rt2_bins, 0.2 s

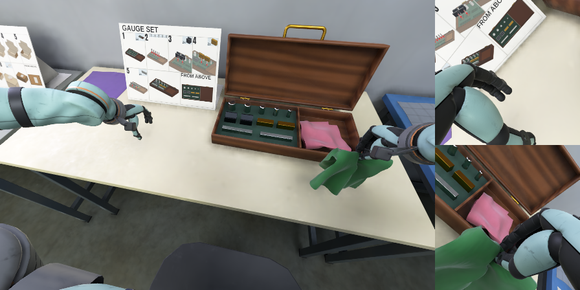R 416 -258 173, 0 0 -100, 100 -8 0, 0, tips 13 36 102, 16 48 105, 2 46 104. L 453 329 113, 0 0 -100, -100 0 0, 56, tips 13 -5 104, 18 -74 105, 3 -74 105. Base. Head 11 46. Camera 138 17 515, 58 14 -80, 20 -98 -3

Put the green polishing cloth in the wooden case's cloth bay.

0 131 128 122 128 128 128 255 128 128 128 128 128 128 128 128 128 128 128 128 128 128 128 76 128 128 128 128 128 128 128 128 128 128 128 128 128 128
